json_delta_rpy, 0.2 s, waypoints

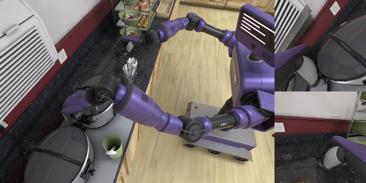R 1104 33 51, 47 36 -81, 79 -59 20, 3, tips 24 76 216, 29 132 219, 12 79 109, -18 75 98, -39 74 89. L 1066 716 133, 6 22 -97, -100 0 -6, 48, tips 27 -30 218, 26 -130 216, 11 -78 110, -17 -75 98, -39 -73 89. Camera 660 1050 925, 17 -60 -78, -96 -28 1

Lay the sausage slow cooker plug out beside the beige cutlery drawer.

{"right": {"position": {"x": 14.8, "y": 29.1, "z": -0.8}, "rotation": {"roll": 3.4, "pitch": 0.9, "yaw": 2.5}, "grip": 0.00, "thumb": {"thumb_x": 1.0, "thumb_y": 10.0, "thumb_z": -3.0}, "index": {"index_x": -1.0, "index_y": -7.0, "index_z": -1.0}, "middle": {"middle_x": 0.0, "middle_y": -0.1, "middle_z": 0.0}, "ring": {"ring_x": -0.7, "ring_y": 0.0, "ring_z": -0.5}, "little": {"little_x": 0.8, "little_y": -0.1, "little_z": 0.1}}, "left": {"position": {"x": 0.7, "y": -0.3, "z": 2.7}, "rotation": {"roll": 0.1, "pitch": -1.0, "yaw": -0.3}, "grip": 0.19, "thumb": {"thumb_x": 0.7, "thumb_y": -23.7, "thumb_z": -4.1}, "index": {"index_x": 2.3, "index_y": 21.3, "index_z": -4.3}, "middle": {"middle_x": 0.0, "middle_y": 0.0, "middle_z": -0.1}, "ring": {"ring_x": -0.3, "ring_y": -0.6, "ring_z": -0.6}, "little": {"little_x": 1.4, "little_y": 0.8, "little_z": 0.7}}}
